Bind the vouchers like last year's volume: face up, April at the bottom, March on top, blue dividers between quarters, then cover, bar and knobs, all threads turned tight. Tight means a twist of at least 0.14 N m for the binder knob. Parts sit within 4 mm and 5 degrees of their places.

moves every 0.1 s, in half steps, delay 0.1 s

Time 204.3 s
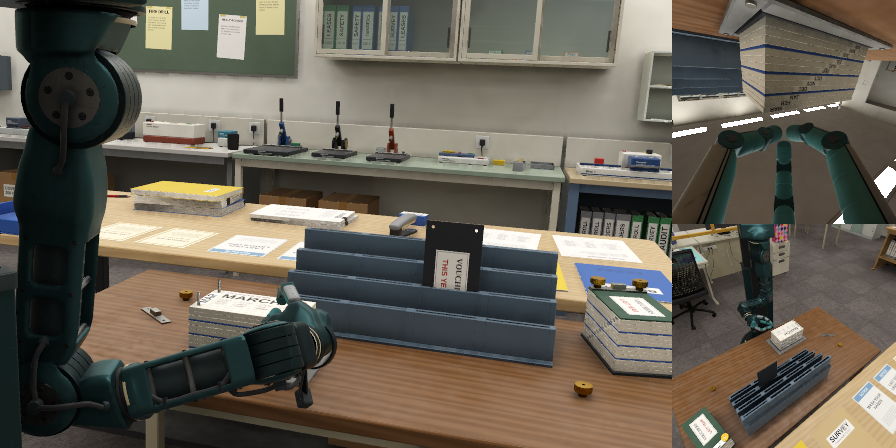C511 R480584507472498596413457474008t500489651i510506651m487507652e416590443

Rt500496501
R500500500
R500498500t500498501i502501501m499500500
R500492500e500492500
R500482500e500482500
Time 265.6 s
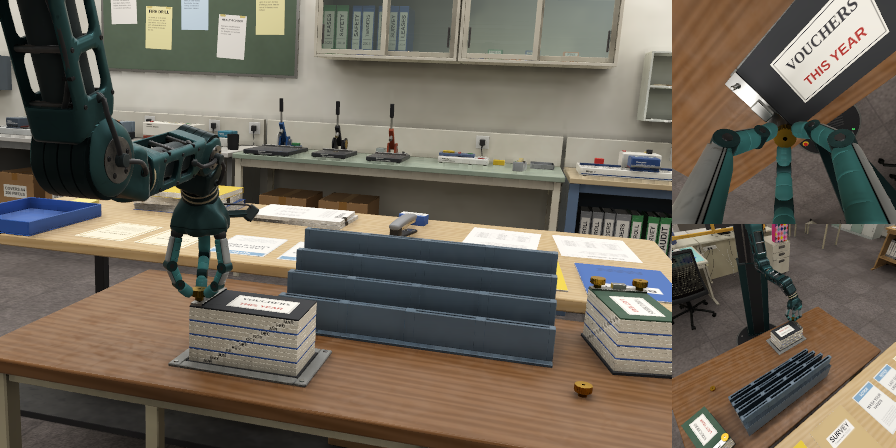C511 R444582527499600500504500400020t500483652i516510652m484510653e427522446

R502498499500504500500t500504499i495497498m505497498
R502498499500508500500t500499500i501500500m499500500
Rt500499500
Rt500498500i501501500m499501500
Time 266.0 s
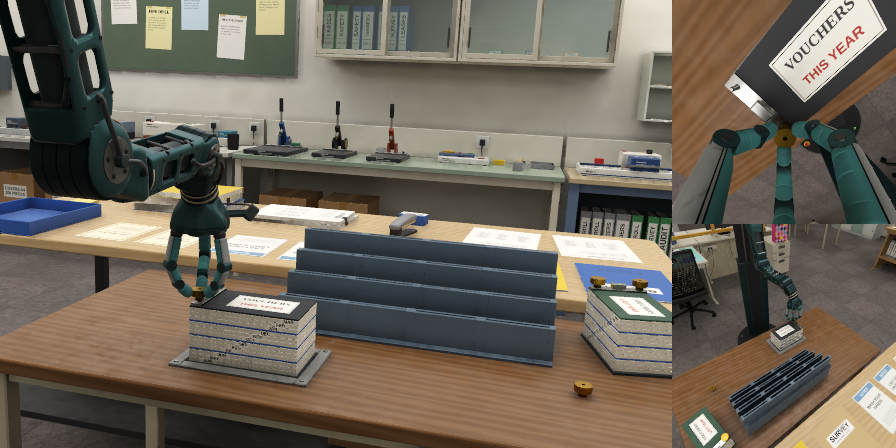C511 R444582527500600500501500400022t500482653i517510653m483510653e426522446

R500498500t500498499i502501499m499501499
R500496500500498500500t500495499i504502499m497502499
R500496500500466500500t500494499i505503500m495503499
R500498500500426500500t500495500m496502500
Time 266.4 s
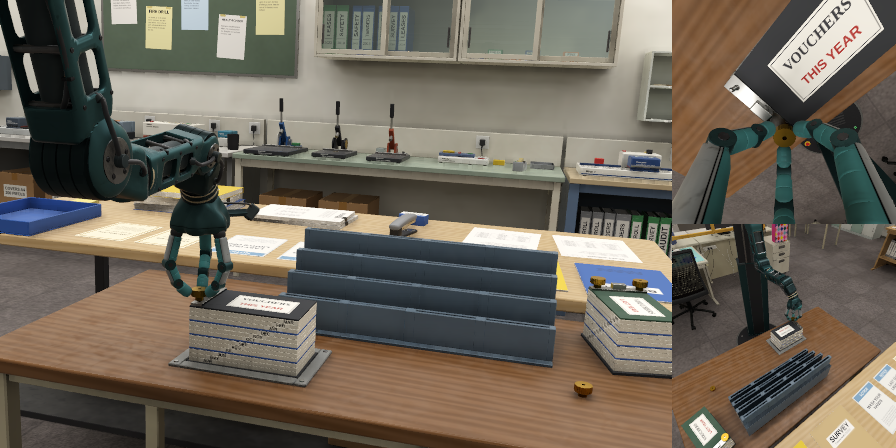C511 R444582527500600500501500400027t500479652i519511652m481511652e426522446

R500500500500402500500
R501500502500394500500
R501500502500390500500
R501500502500388503500
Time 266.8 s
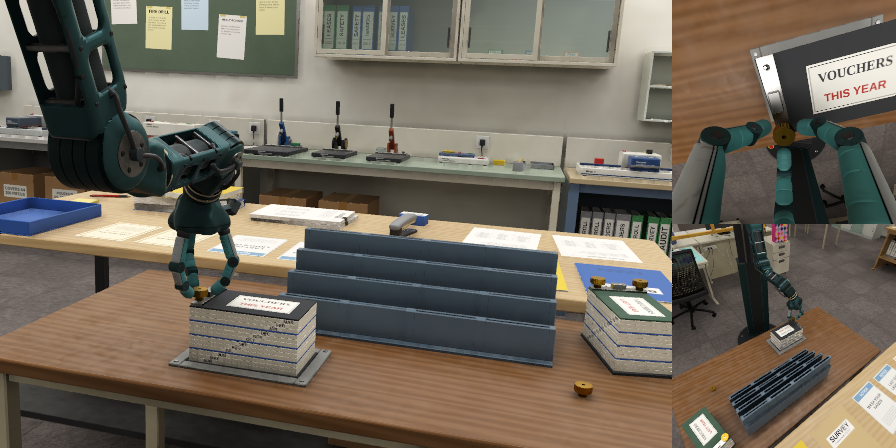C511 R444581527501600500561499421036t500474652i523513652m477513652e431520451

R501500502498388501500
R501498502498388501500
R500498500498388501500
R500498500498390501500
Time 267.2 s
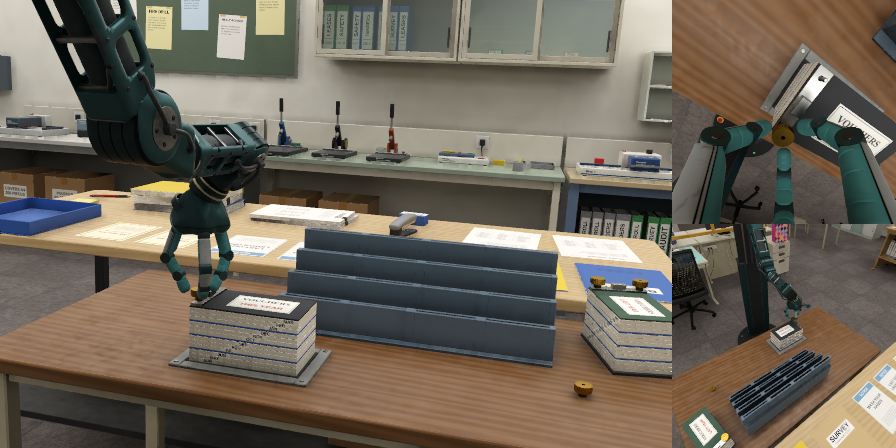C511 R444582527501600500600499491036t500474652i523513652m477513652e437512465

R498500501498390501500
R498500501500390500500
R500498500500390500500
R500498500499388498500
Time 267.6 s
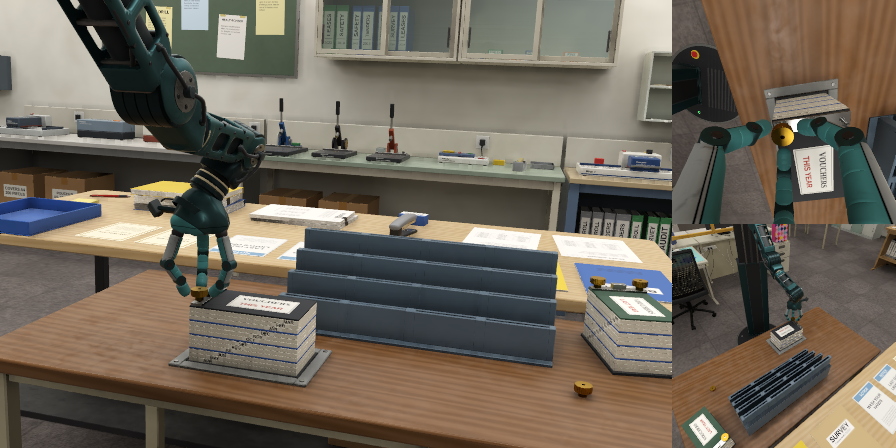C511 R444582527500600500575500567036t500474652i523513652m477513652e438502479

R498498501499388498500
R498500501500388500500
R498500501500390500500
R499500498500390500500
